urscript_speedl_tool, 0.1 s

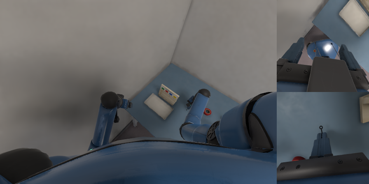R 436 876 346, -5 100 -4, -62 0 78, 1. L -93 634 272, 12 94 32, 98 -6 -21, 94. Base. Camera 934, 0 87 49, 100 0 0

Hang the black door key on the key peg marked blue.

speedl(in_tool([0.098, -0.014, -0.016, 0.50, -0.44, -1.32]), a=5) # right
rq_move(255) # right
speedl(in_tool([0.000, 0.000, 0.000, 0.00, 0.00, 0.00]), a=5) # left
rq_move(0) # left
set_base([0.000, 0.000, 0.00])
